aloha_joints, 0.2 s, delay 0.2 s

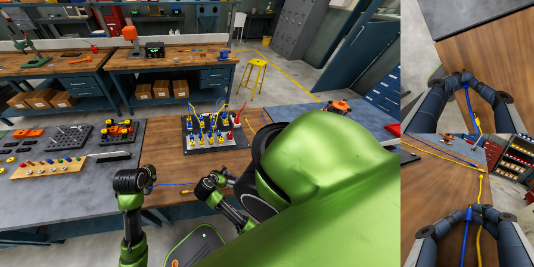R joints -11 -34 131 -54 -89 170, 212 -385 18, -43 -79 -43, -89 27 38, 15, tips 0 -16 145, 12 16 147, -12 16 147. L joints -34 5 128 5 -96 160, 429 -1 82, 8 14 -99, 59 -80 -6, 0, tips 0 8 144, 12 1 143, -12 -14 147. Torso joints 589. Base. Head -38 48. Camera 94 -49 733, 52 -41 -75, -61 -79 0
[-0.597, 0.092, 2.232, 0.091, -1.680, 2.788, 0.00, 0.000, 0.008, 0.144, 0.012, 0.001, 0.143, -0.012, -0.014, 0.147, -0.196, -0.591, 2.282, -0.950, -1.554, 2.970, 0.12, 0.000, -0.016, 0.145, 0.012, 0.016, 0.147, -0.012, 0.016, 0.147, 0.589, 0.000, 0.000, 0.000, -0.659, 0.845]

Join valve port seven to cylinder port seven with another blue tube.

[-0.597, 0.094, 2.232, 0.091, -1.681, 2.789, 0.00, 0.000, -0.001, 0.141, 0.012, 0.004, 0.141, -0.012, 0.004, 0.139, -0.193, -0.590, 2.269, -0.947, -1.545, 2.980, 0.13, 0.000, -0.019, 0.146, 0.012, 0.016, 0.147, -0.012, 0.015, 0.147, 0.588, 0.000, 0.000, 0.000, -0.657, 0.845]
